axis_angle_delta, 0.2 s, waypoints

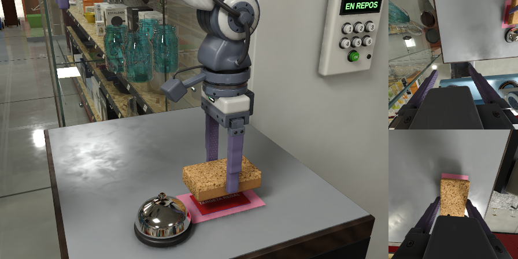R 718 -170 55, 0 0 -100, 0 -100 0, 61. L 538 161 289, 0 0 -100, 0 -100 0, 80. Camera 479 -627 370, 35 83 -42, 92 -39 0

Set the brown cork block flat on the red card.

right position: 0.1 0.1 -1.0; gripper: 5.5
left position: 0.0 0.0 0.0
